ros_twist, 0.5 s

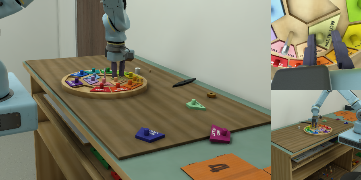R 527 141 807, 0 0 -100, 96 27 0, 25. Base. Camera 3 -894 1126, 48 82 -31, 87 -50 4

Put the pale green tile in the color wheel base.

twist: {linear: {x: 0.005, y: -0.029, z: 0.069}, angular: {x: 0.00, y: 0.00, z: -0.16}}
gripper: {position: 0.025}
cmd_vel: {linear: {x: 0.000, y: 0.000}, angular: {z: 0.000}}
